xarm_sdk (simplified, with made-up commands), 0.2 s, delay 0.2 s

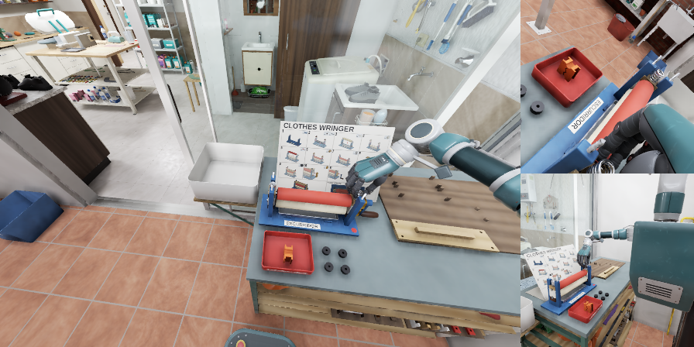R 534 -256 165, -3 1 -100, -24 97 1, 17, tips 15 30 124, 21 62 126, 4 62 125, -13 57 121, -28 58 109. Base. Camera 133 7 629, 69 10 -72, 14 -99 0
arm.set_servo_cartesian([533.6, -255.8, 165.4, 179.2, -1.6, -166.3])
arm.set_gripper_position(146)
arm.move_thumb(15.4, 30.4, 124.4)
arm.move_index(21.4, 62.0, 126.0)
arm.move_middle(4.0, 61.7, 125.4)
arm.move_ring(-12.7, 56.6, 121.2)
arm.move_little(-27.8, 58.3, 109.2)
base.move(0.0, 0.0, 0.0)

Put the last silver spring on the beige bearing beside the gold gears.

arm.set_servo_cartesian([533.7, -256.1, 164.4, 179.2, -1.7, -166.3])
arm.set_gripper_position(261)
arm.move_thumb(15.2, 22.4, 124.3)
arm.move_index(21.4, 72.7, 125.9)
arm.move_middle(4.0, 71.4, 125.4)
arm.move_ring(-12.7, 69.2, 121.1)
arm.move_little(-26.9, 69.9, 109.2)
base.move(0.0, -0.1, 0.0)
